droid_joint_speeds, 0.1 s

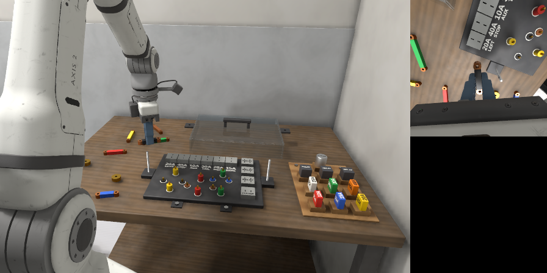R joints -22 21 114 0 45 64, 497 172 91, 0 0 -100, -68 -73 0, 11. Torso joints 469. Base. Camera -94 -317 458, 80 42 -43, 47 -88 1

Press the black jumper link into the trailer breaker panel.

[0.35, -0.34, 0.44, 0.01, -0.14, 0.38, 1.00, 0.000, 0.000, 0.000, 0.00]
